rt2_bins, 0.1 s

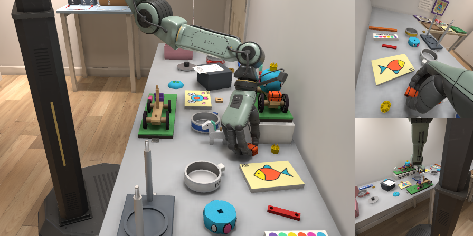R 404 -570 24, 29 -15 -94, -89 -40 -21, 26, tips 20 33 148, 31 79 150, 8 78 149, -13 48 80. Base. Camera -82 -1221 558, 32 81 -49, 93 -37 0

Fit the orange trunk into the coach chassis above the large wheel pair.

0 128 128 128 128 128 128 211 127 130 128 128 127 128 128 128 128 128 128 128 128 128 128
